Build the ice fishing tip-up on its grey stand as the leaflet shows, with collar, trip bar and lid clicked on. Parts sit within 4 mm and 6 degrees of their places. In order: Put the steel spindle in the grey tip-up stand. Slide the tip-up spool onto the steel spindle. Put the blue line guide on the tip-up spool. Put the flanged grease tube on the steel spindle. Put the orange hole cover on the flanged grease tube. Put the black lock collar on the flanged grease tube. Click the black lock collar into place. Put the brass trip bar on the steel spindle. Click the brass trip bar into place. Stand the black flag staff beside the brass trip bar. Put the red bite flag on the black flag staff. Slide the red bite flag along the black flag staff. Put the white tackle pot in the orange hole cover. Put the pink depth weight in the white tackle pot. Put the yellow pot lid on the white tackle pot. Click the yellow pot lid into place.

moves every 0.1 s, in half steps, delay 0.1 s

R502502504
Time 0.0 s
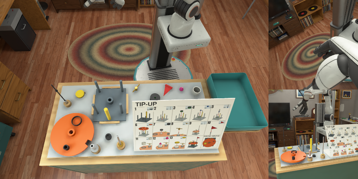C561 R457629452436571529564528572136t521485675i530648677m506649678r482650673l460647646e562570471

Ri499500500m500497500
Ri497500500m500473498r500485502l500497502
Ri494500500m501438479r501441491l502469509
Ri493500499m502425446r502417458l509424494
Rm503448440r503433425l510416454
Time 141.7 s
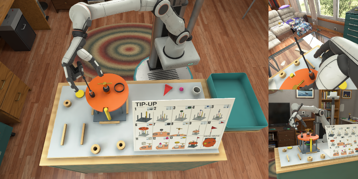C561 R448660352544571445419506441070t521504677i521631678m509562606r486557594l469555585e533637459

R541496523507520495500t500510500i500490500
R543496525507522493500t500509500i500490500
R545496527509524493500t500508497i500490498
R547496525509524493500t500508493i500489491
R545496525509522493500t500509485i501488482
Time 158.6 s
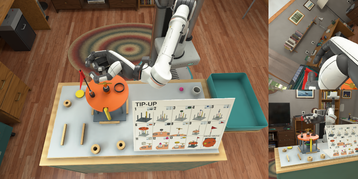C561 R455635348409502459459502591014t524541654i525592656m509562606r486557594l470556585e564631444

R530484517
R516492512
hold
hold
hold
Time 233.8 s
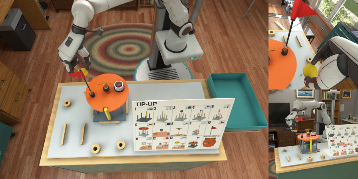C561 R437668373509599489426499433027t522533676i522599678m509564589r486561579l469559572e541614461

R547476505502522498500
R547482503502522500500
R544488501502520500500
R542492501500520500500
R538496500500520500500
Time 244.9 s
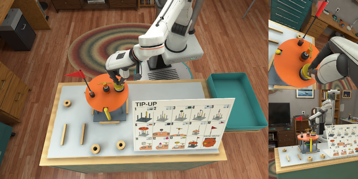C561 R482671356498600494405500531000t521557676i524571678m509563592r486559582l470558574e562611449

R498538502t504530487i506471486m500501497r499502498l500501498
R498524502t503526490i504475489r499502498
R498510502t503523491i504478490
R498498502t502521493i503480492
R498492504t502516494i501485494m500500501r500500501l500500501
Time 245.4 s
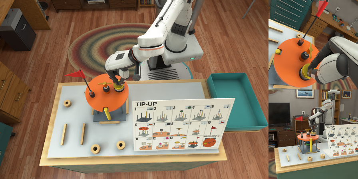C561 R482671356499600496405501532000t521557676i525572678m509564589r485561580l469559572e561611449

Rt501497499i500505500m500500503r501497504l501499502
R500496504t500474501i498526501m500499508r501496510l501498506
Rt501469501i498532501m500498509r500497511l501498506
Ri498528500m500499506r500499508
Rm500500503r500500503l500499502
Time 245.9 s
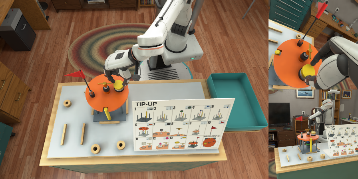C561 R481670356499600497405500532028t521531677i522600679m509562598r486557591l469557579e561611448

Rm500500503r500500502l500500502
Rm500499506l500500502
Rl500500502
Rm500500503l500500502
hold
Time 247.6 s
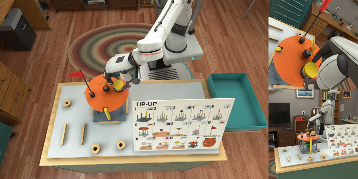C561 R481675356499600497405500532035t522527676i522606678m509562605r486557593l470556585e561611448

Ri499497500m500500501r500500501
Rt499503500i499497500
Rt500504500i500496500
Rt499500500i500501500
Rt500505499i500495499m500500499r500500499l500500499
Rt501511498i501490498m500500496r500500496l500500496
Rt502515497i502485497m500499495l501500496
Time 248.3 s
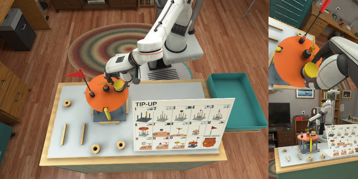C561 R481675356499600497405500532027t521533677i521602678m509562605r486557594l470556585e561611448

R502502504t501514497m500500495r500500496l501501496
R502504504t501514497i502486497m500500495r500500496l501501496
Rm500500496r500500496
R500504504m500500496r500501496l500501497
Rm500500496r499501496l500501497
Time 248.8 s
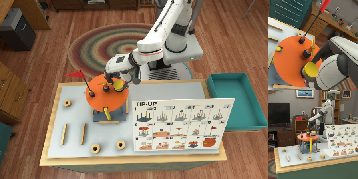C561 R481675356499600497405500532025t522535676i522600678m509561597r487557586l470557578e561611448

Rm500500496r499501496l500501497
Rm500501496r499501496l500501497
R500500502
R500492504m500502498r500502498l500501498
R500486504
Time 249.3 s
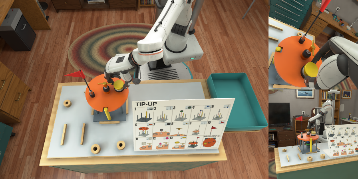C561 R481675356499600497405500532025t522534676i522600678m509562591r486558581l469559573e561611448

R500482504
R500488504m500501499r499502499
R500494504
hold
hold
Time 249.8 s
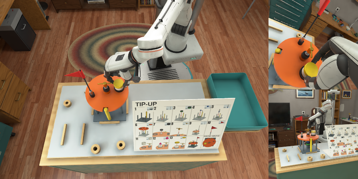C561 R481672356499600497405500532026t522534676i522600678m509564589r485561579l469560572e561611448

hold
R502506504
R502510504
R500510502
R500508502
R500506504
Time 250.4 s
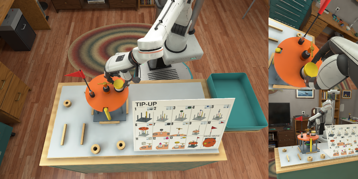C561 R481674356499600497405500532026t522534676i522600678m509564589r485561579l469560572e561611448

hold
hold
hold
R502506504
R502512504
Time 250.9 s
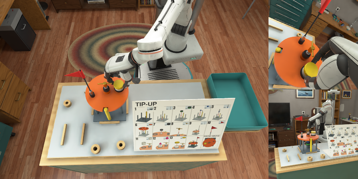C561 R481675356499600497405500532026t522534676i522600678m509564589r485561579l469560572e561611448

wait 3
R500504504t502511498i501489498
Rt500504499i500496499
Rt500499500i500501500
Rt500499500i500501500
Rt500498500i500502500
Rt500498500i500502500
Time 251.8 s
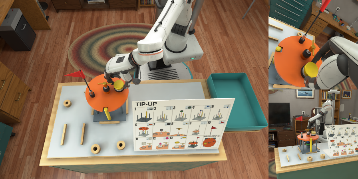C561 R481676356499600497405500532030t522532676i522602678m509564589r485561579l469560572e561611448

Rt500493500i500506500m500499502r500499502l500499502
Rt500493500m500499508
Rt500494500m500499508r500497508l501497507
Rm500500509r500498506l501499504
Rm500499507l501498507
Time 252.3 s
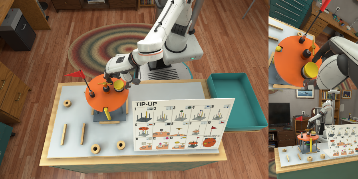C561 R481676356499600497405500532039t522525676i522608678m509563597r486558585l469557577e561611448

Ri500501500m500499507r500500503l501499506
Rr500500503l501498504
Rr500500503l501500502
Rr500500503l501500501
R500496502t500498500i500502500r500500503
R500476504r500500503
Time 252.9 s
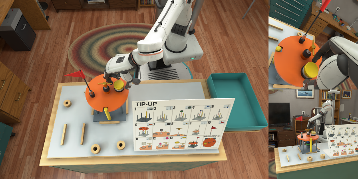C561 R481676356499600497405500532040t522524676i522609678m509562605r486558591l470555584e561611448

R501452508t499500500i500500501
R499438510498500498500
R495444509496498498500t500501500
R489464507494494499500
R483484508490490497500
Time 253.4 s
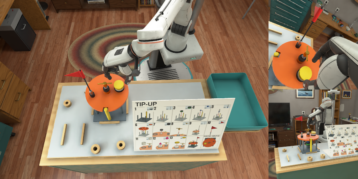C561 R481664357500600495405501531041t521523676i522610679m509562605r486557594l470555584e561611449

R475496509483488496500
R469500510479486494500
R463502510477484495500
R463502508477484495500
R465500508477484495500
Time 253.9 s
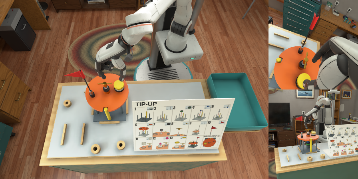C561 R474662357506598481402509518041t521523676i522610679m509562605r486557594l470555584e561608457

R465502508477486495500
R467502510477486497500
R469502508477486497500
R469502508479486496500
R469502508479488496500
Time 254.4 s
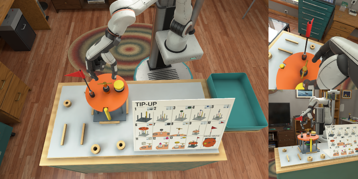C561 R465662358515592464401516501041t521523676i522610679m509562605r486557594l470555584e560607463

R471504509481488496500
R471504507481488496500
R471504507481488496500
R473504507481490496500
R473502507481490496500
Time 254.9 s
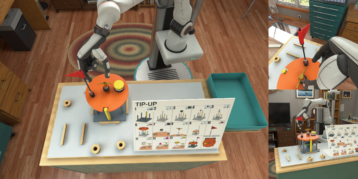C561 R457662358523584452403519486041t521523676i522610679m509562605r486557594l470555584e555607465

R471504507481488494500
R469504508481486494500
R468504506481486494500
R468504506479488494500
R466506506479488494500
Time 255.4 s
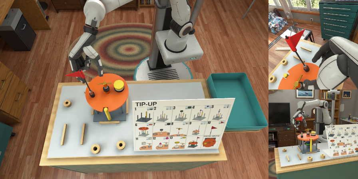C561 R450662358534574442406520471041t521523676i522610679m509562605r486557594l470555584e547610464

R465506508477486495500
R462508506477484495500
R459510507475482493500
R456512505473482493500
R458516505473482493500
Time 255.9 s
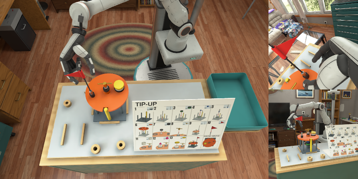C561 R440662358547559435413517453041t522523676i522610679m509562605r486557594l470555584e532618463

R460518505473482493500
R462522504475484493500
R466528504477486493500
R470540503479488492500
R474552501481488494500
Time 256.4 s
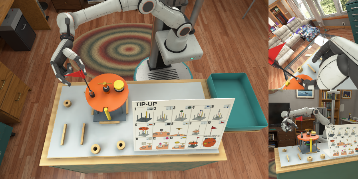C561 R429666359561541432423509437041t522523676i522610679m509562605r486557594l470555584e513635461

R476570501483488494500
R480586502485490496500
R484596502487494495500
R488598501489494495500
R492580501494496497500
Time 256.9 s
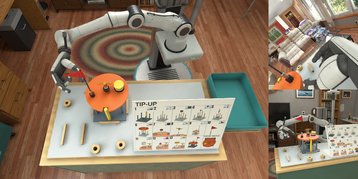C561 R423688359569528434430502428041t522523676i522610679m509562605r486557594l470555584e497663459

R496556502496498498500
R500524504
R500508504
hold
hold
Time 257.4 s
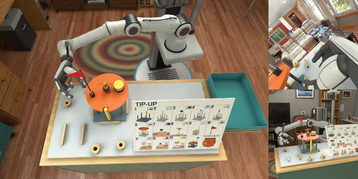C561 R422697359571526434432500427041t522523676i522610679m509562605r486557594l470555584e496670458

hold
hold
R504500502
hold
R504498502
hold
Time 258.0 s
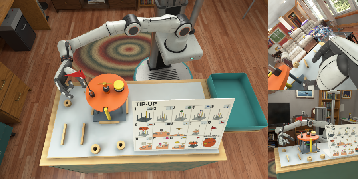C561 R422697359571526434432500427041t522523676i522610679m509562605r486557594l470555584e496669458

hold
hold
hold
hold
hold
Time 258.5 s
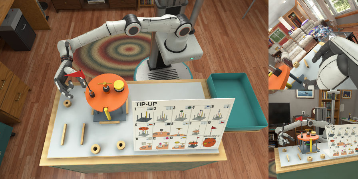C561 R422697359571526434432500427041t522523676i522610679m509562605r486557594l470555584e496669458

hold
hold
hold
hold
hold
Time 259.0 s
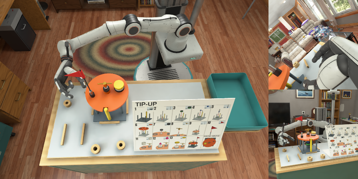C561 R422697359571526434432500427041t522523676i522610679m509562605r486557594l470555584e496669458

done
